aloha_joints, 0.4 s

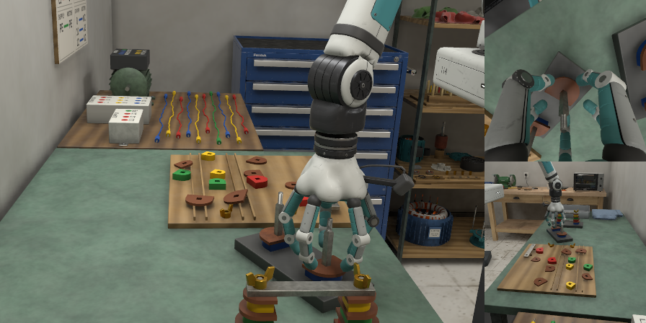R joints -36 44 108 4 27 22, 463 299 65, -1 3 -100, 98 18 0, 67, tips 0 -41 147, 40 -13 147, 24 34 146, -24 34 146, -40 -13 147. Torso joints 763. Base. Camera 671 1071 451, -9 -95 -31, -100 9 4
[-0.623, 0.765, 1.890, 0.063, 0.474, 0.391, 0.42, 0.000, -0.041, 0.147, 0.040, -0.013, 0.147, 0.024, 0.034, 0.146, -0.024, 0.034, 0.146, -0.040, -0.013, 0.147, 0.763, 0.000, 0.000, 0.000]

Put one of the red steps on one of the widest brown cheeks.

[-0.623, 0.641, 1.920, 0.053, 0.569, 0.402, 0.42, 0.000, -0.042, 0.146, 0.040, -0.013, 0.147, 0.025, 0.034, 0.146, -0.025, 0.034, 0.146, -0.040, -0.013, 0.146, 0.763, 0.000, 0.000, 0.000]
